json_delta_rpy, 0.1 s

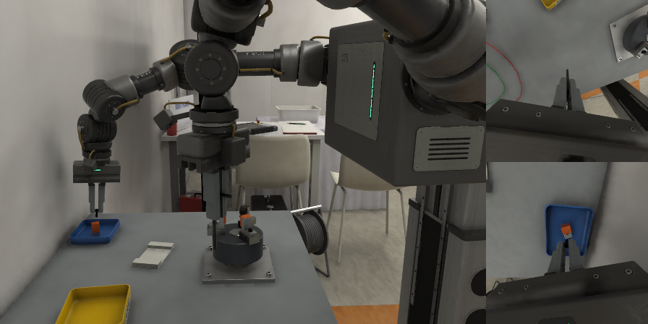R 697 -277 75, 9 2 -100, 97 22 9, 9. L 420 190 231, 0 0 -100, -70 -71 0, 4. Base. Camera 460 784 457, -13 -96 -25, -99 13 0

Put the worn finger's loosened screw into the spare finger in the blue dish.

{"right": {"position": {"x": 1.5, "y": -0.4, "z": -5.1}, "rotation": {"roll": 0.0, "pitch": 0.0, "yaw": 0.3}, "grip": 0.00}, "left": {"grip": 0.00}}
